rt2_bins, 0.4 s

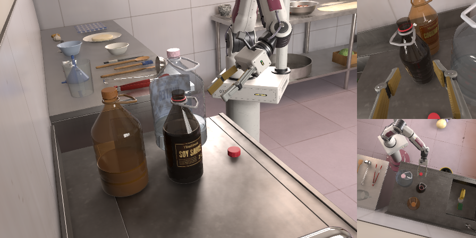R 627 104 246, 70 -52 -50, -62 -78 -6, 72. Camera 1620 459 674, -80 -41 -44, -42 91 -8

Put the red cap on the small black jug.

0 108 145 59 128 138 127 128
